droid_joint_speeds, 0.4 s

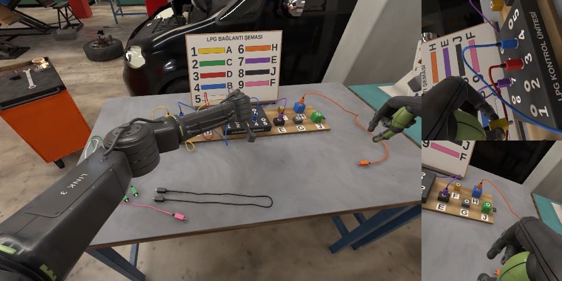R joints 103 81 -93 106 79 -64 41, 494 -395 1037, 3 17 -98, 98 -17 0, 12, tips 15 28 124, 15 66 125, 6 44 74, -10 40 66, -21 39 60. L joints 77 -4 -85 48 19 -57 12, 718 -18 929, 55 55 -63, -72 69 -2, 1, tips 16 -35 124, 16 -57 126, 6 -45 62, -10 -43 56, -22 -42 51. Torso joints 405. Base. Head 4 45. Camera 104 2 1376, 70 5 -71, 7 -100 0

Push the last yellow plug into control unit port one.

[0.00, 0.00, 0.00, 0.00, 0.00, 0.00, 0.00, 0.88, 0.000, 0.000, 0.000, 0.000, 0.000, 0.000, 0.000, 0.000, 0.000, 0.000, 0.000, 0.000, 0.000, 0.000, 0.000, -0.11, -0.03, -0.04, 0.02, -0.21, 0.03, 0.23, 1.00, -0.003, 0.015, 0.008, -0.003, -0.015, 0.007, 0.000, 0.000, 0.000, 0.000, 0.000, 0.000, 0.000, 0.000, 0.000, 0.000, 0.000, 0.000, 0.000, 0.00, 0.00]
